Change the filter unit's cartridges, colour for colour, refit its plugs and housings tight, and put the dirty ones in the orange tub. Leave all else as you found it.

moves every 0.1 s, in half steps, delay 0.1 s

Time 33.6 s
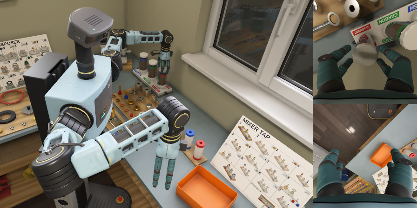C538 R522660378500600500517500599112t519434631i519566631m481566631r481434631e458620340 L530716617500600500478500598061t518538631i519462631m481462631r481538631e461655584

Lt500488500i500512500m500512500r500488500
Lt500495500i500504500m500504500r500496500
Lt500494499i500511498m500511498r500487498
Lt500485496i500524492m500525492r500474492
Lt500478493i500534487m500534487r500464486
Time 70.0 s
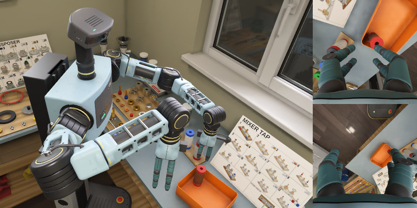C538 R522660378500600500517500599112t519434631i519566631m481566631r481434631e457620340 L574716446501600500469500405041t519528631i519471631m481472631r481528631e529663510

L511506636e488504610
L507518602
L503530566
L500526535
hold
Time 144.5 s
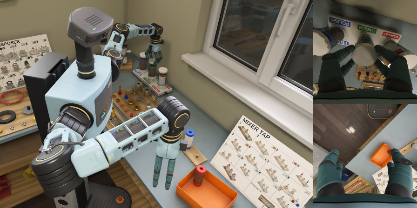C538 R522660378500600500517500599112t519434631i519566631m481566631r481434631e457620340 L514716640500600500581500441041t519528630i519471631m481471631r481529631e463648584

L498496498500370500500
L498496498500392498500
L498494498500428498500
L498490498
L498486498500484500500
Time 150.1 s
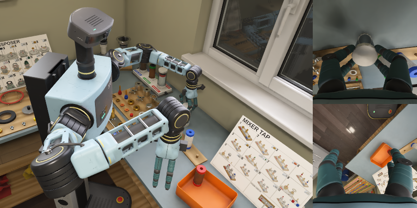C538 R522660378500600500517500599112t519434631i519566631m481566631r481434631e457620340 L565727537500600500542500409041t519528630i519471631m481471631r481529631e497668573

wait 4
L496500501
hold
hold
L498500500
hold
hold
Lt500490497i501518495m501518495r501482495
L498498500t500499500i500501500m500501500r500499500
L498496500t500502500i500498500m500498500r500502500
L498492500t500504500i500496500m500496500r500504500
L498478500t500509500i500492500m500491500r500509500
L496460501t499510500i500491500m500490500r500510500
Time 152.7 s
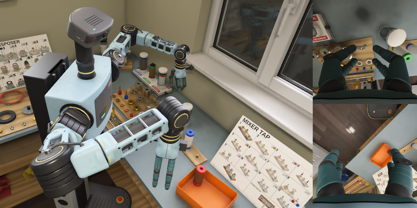C538 R522660378500600500517500599112t519434631i519566631m481566631r481434631e457620340 L547710560500600500543500410032t518523631i519475631m481475631r481525631e474646583

L406498615500498500500t500497500i500504500m500504500r500497500
L411496619t500494498i500510497m500509497r500491497
L413496622500496500500t500486495i500521491m500520491r500480491
L420498625t500498500i500505499m500504499r500496499
L428498628t500494498i500511496m500511496r500489496e458490491
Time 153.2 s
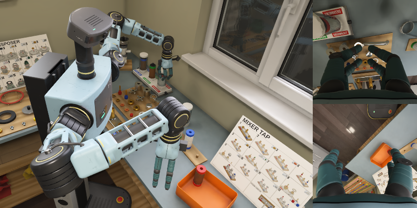C538 R522660378500600500517500599112t519434631i519566631m481566631r481434631e457620340 L529709584500600499544499410006t518512629i519490628m481489628r481511628e456631581

L435498633t500508504i500489505m500490505r500510505
L442498636502498502500
L448498639i500489504
L455498640
L461500640502498500500t500501500
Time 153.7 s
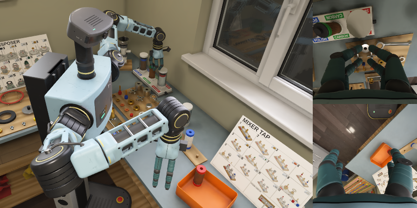C538 R522660378500600500517500599112t519434631i519566631m481566631r481434631e457620340 L517709610500600499545499411014t518516631i519486631m481485631r481515631e450631580

L464506634
L470512621
L476524587
L487530553
L494526523
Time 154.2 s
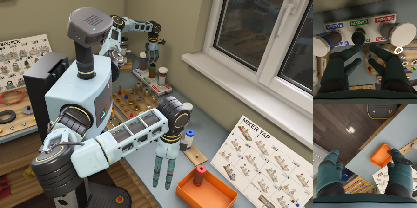C538 R522660378500600500517500599112t519434631i519566631m481566631r481434631e457620340 L510711635500600499546499411017t518517631i519484631m481484631r481516631e458638583

L497516509
hold
hold
hold
hold
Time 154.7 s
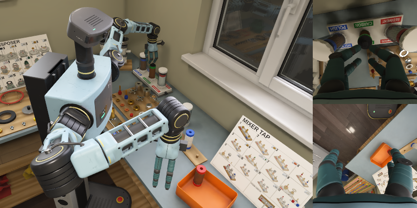C538 R522660378500600500517500599112t519434631i519566631m481566631r481434631e457620340 L510715639500600500546500411017t518517631i519484631m481484631r481516631e460640583

hold
hold
L499496496
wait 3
L497508496
L497518496
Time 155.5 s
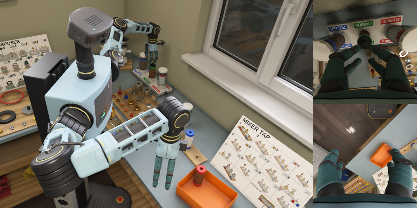C538 R522660378500600500517500599112t519434631i519566631m481566631r481434631e457620340 L510715638500600500546500411017t518517631i519484631m481484631r481516631e460640583

L497524496
L498526498
L498524498
L498522498t500494500i500505500m500505500r500495500
L498514498502498500500
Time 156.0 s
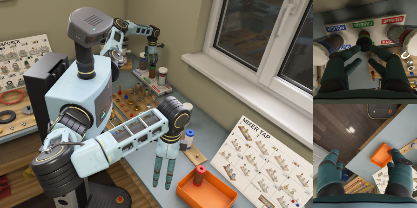C538 R522660378500600500517500599112t519434631i519566631m481566631r481434631e457620340 L510719638500600500546500411017t518517631i519484631m481484631r481516631e461641584

Lt500494500i500501500m500506500r500495500
Lt500500499i500500499m500506500r500495500
L498502498t500500499i500500499m500505500r500495500
Lm500506500r500495500
Lr500495500
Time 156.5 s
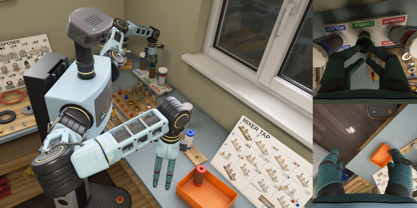C538 R522660378500600500517500599112t519434631i519566631m481566631r481434631e458620340 L510721638500600501547500412014t518514631i519484631m481492631r481509631e461641584

Lt500492497i500513495m500511494r500489494
Lt500483492i500525488m500522485r500477486
Lt500477488i500533481m500531477r500469478
Lr500471479
Lt500479489m500529479
L498492498
L498486498
L498480498
L498472498
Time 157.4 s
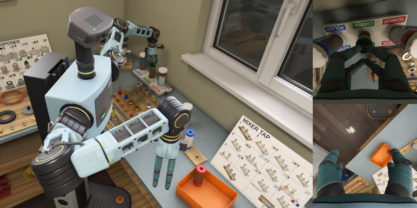C538 R522660378500600500517500599112t519434631i519566631m481566631r481434631e457620340 L510721638500600500547500412010t518511630i519486630m481495630r481505630e461641584

L497466496
L497464496
L497474496
hold
hold
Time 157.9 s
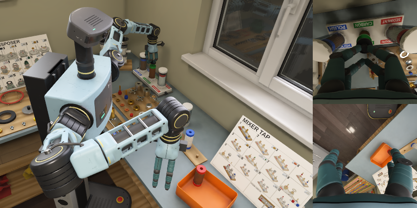C538 R522660378500600500517500599112t519434631i519566631m481566631r481434631e457620340 L510716638500600501547501412009t518511630i519486630m481495630r481505630e460640583

hold
hold
hold
hold
hold
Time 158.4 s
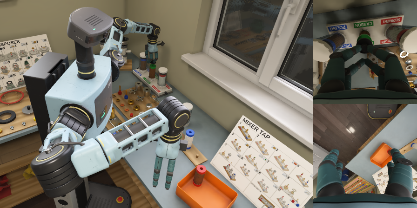C538 R522660378500600500517500599112t519434631i519566631m481566631r481434631e457620340 L510715638500600500547500412009t518511630i519486630m481495630r481505630e460640583

L498484498
L499466496
L502436488500502500500
L506412473500504500500
L513404445500508500500
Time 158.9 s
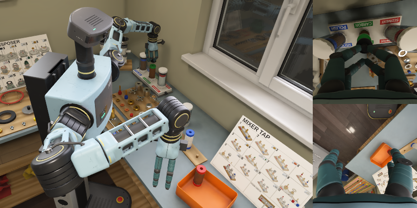C538 R523660378500600500517500599112t519434631i519566631m481566631r481434631e457620340 L510713638500600501547500412009t518511630i519486630m481495630r481505630e459638583

L522412417500512500500
L530436389498518500500
L535462372498520500500
L538482364498522500500
L539492361498522500500
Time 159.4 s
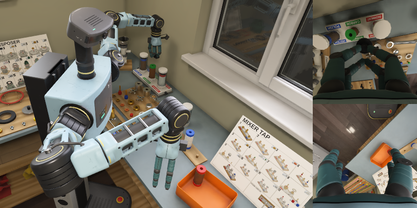C538 R522660378500600500517500599112t519434631i519566631m481566631r481434631e458620340 L515696622500600501539501408009t518511630i519486630m481495630r481505630e451630580

L539496360498524500500
L539500358498524500500
L539500358498524500500
L539500358498522498500
L539500358498522498500e526514510
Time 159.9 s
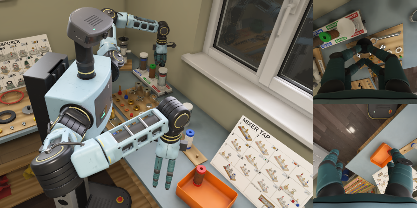C538 R522660378500600500517500599112t519434631i519566631m481566631r481434631e458620340 L523696595500600501524501403009t518511630i519486630m481495630r481505630e449627579

L539502358498522498500
L539500360498522500500
L541500359498524500500
L541500359498524500500
L541500359496524501500
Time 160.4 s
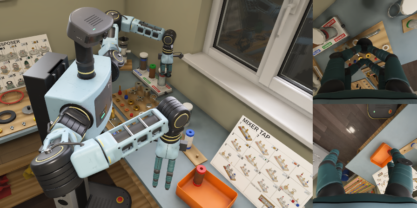C538 R522660378500600500517500599112t519434631i519566631m481566631r481434631e457620340 L531696568500600502509502400009t518511630i519486630m481495630r481505630e457631581

L539500360498522498500
L539500360498522498500
L537500362498522498500
L539502361498522498500
L540512363498522500500e635628447
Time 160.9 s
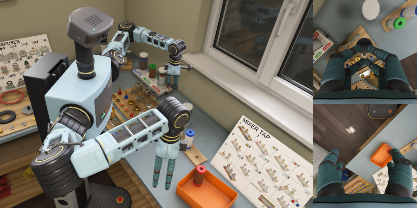C538 R522660378500600500517500599112t519434631i519566631m481566631r481434631e457620340 L539696540500600501493501400009t518511630i519486630m481495630r481505630e476646583

L538524366498522500500
L534548375500520500500
L528572390500518498500
L521594417500514498500
L513604445
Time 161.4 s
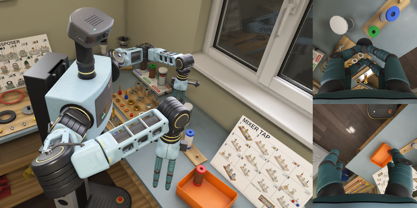C538 R523660378500600500517500599112t519434631i519566631m481566631r481434631e457620340 L547702515499600501480501402009t518511630i519486630m481495630r481505630e500668571

L507594468
L502574486
L499546496
hold
hold
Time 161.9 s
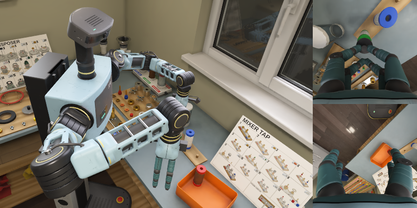C538 R522660378500600500517500599112t519434631i519566631m481566631r481434631e457620340 L549718508500600501476500403009t518511630i519486630m481495630r481505630e502675566

hold
hold
Lt500480490i500532481
hold
hold
L496500503
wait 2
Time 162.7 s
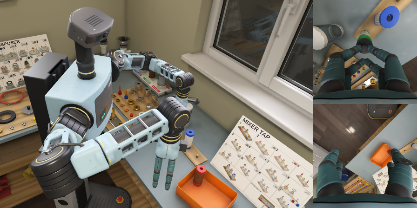C538 R522660378500600500517500599112t519434631i519566631m481566631r481434631e457620340 L549720508500600500476500403009t518511630i519486630m481495630r481505630e501676567

L498498502
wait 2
L498506500
L496516501
L496522501
L496526501
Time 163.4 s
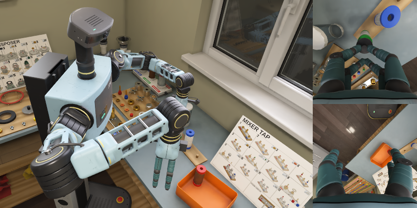C538 R522660378500600500517500599112t519434631i519566631m481566631r481434631e457620340 L549721508500600500476500403009t518511630i519486630m481495630r481505630e501676567

L498526500
L498526500
L498524500
L498528500
L498532500
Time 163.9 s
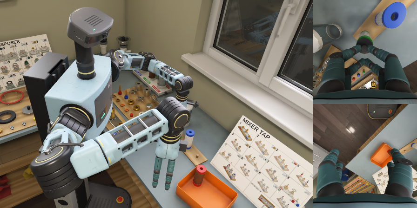C538 R522660378500600500517500599112t519434631i519566631m481566631r481434631e457620340 L549725508500600500476500403009t518511630i519486630m481495630r481505630e500677567

L498534500
L498530502
L498528502
hold
hold
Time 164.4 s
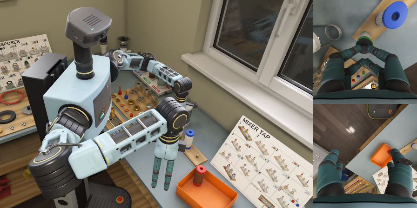C538 R522660377500600500517500599112t519434631i519566631m481566631r481434631e458620340 L549727508502600500476501403009t518511630i519486630m481495630r481505630e500677567

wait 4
L499514504
L499504504t500485493i500525488m500523486r500477486
L498500502t500495498i500509497m500508496r500492496
L498498502t500501500i500499500m500499500r500501500
Lt500503500i500497500m500497500r500503500
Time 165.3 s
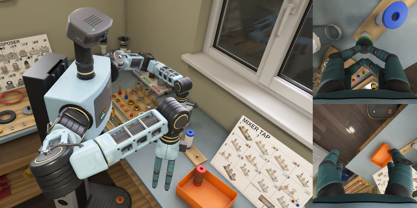C538 R522661378500600500517500599112t519434631i519566631m481566631r481434631e458620340 L549727508501600500476501403010t518511629i519486630m481495630r481505630e500677567

L496494503t500504500i500495500m500495500r500505500
L496480501t500517500i500483500m500480500r500519500
L496462503t500519501i500483501r500519501
L495432509t500511501i500491501
L493410521t500502501i500500501m500492500r500508500
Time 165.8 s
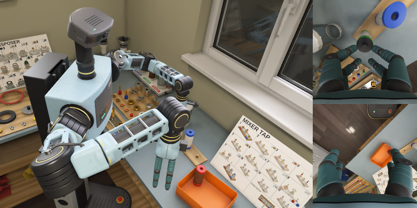C538 R522660378500600500517500599112t519434631i519566631m481566631r481434631e457620340 L549724508500600500476500403038t518526630i519472630m481480631r481520631e500677567

L484404551
L476416583i500502500
L467444615
L462468632
L459486641
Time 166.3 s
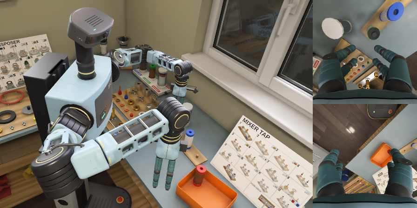C538 R522660378500600500517500599112t519434631i519566631m481566631r481434631e457620340 L546708519500600500476500403040t518528631i519472631m481473631r481528631e494667574

L459494643
L461496642e390366523
L461498642
L460498645
L460498645
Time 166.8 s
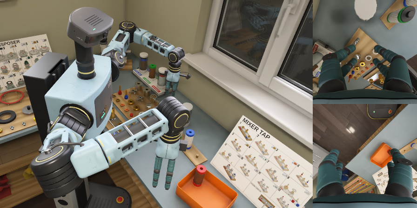C538 R522660378500600500517500599112t519434631i519566631m481566631r481434631e457620340 L539707547500600500475500403040t518528631i519472631m481472631r481528631e472641583

L458498645
L460496645
L460498645
L460498645
L459498643
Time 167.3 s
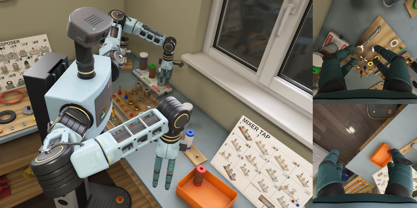C538 R522660378500600500517500599112t519434631i519566631m481566631r481434631e457620340 L531707575500600499476500403040t518528631i519472631m481472631r481528631e458629581

L459498643
L459498643
L459500643
L459500643
L459500643
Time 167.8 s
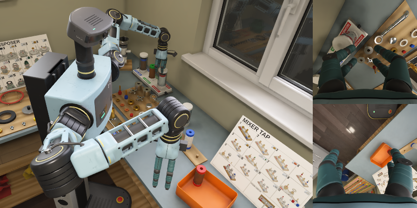C538 R522660378500600500517500599112t519434631i519566631m481566631r481434631e457620340 L524707604500600499476499403040t518528631i519472631m481472631r481528631e455628580

L459500641
L460506637
L466528621
L472550600
L481562566
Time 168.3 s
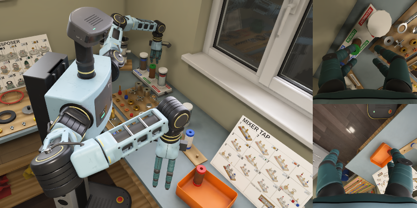C538 R522660378500600500517500599112t519434631i519566631m481566631r481434631e457620340 L516708632500600499476499403040t518528631i519472631m481472631r481528631e460635583

L488558537
L494540513
hold
hold
hold
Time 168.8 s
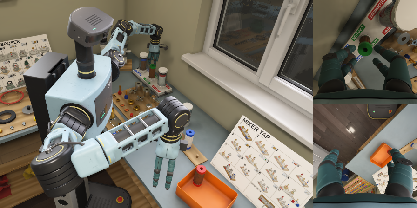C538 R522660378500600500517500599112t519434631i519566631m481566631r481434631e457620340 L514717641500600500476500403040t518528631i519472631m481472631r481528631e467642584

L500500498
hold
L500500498
L499510496
L499522496
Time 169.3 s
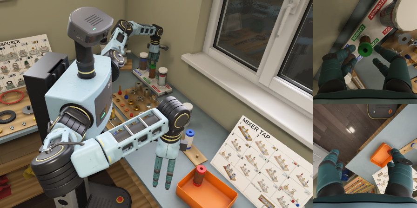C538 R522660378500600500517500599112t519434631i519566631m481566631r481434631e457620340 L514718641500600500476500403040t518528631i519472631m481472631r481528631e467643584

L499532496
L497536496t500494500i500506500m500505500r500494500
L497534496t500488500i500512500m500511500r500488500
L498530498t500488500i500512500m500511500r500488500
L498520498t500489500i500512500m500511500r500489500
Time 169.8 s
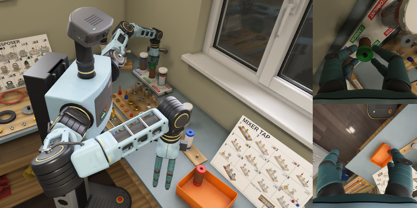C538 R522660378500600500517500599112t519434631i519566631m481566631r481434631e457620340 L514724640500600500476500403026t518520631i519479631m481478631r481522631e468645584

Lt500497498i500505498m500507498r500492497
Lt500490495i500517492m500521491r500479491
Lt500482490i500529484m500534482r500468483
Lt500481491i500530483m500535481r500467482
Li500528485r500467482
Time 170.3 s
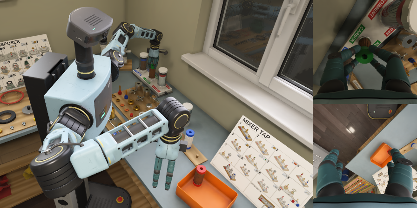C538 R522660378500600500517500599112t519434631i519566631m481566631r481434631e458620340 L514726640500600500476500403014t519514629i519485630m481479631r481520631e469646584

Li500527485m500533484
L498494498t499486493m500532484
L498482500
L498470500
L498454498
L497432496
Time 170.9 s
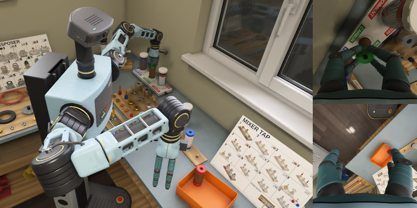C538 R522660378500600500517500599112t519434631i519566631m481566631r481434631e457620340 L514725640499600500476500403010t519512628i519486629m481480630r481521631e469645584

L497410492
L497382480500502498500
L496378462
L494410428
L490444392500502500500
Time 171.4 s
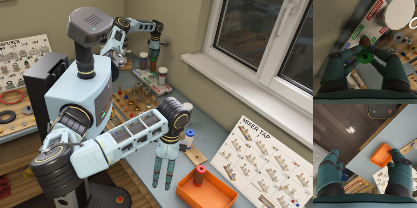C538 R522660378500600500517500599112t519434631i519566631m481566631r481434631e457620340 L514710639500600500475500403009t519512628i519487629m481480630r481520631e463638583

L487474364500504500500
L486488348
L490496344498504498500
L494500343496504499500
L500502344
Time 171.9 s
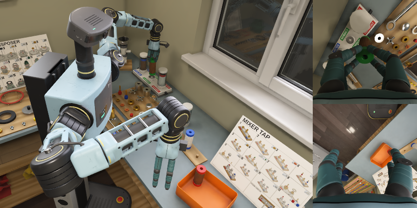C538 R522660378500600500517500599112t519434631i519566631m481566631r481434631e457620340 L513701615500600502473502404009t519511628i519487629m481480630r481520631e448625578

L506500345496504501500
L512500346
L519500347496504501500
L525500348
L529500349498504500500
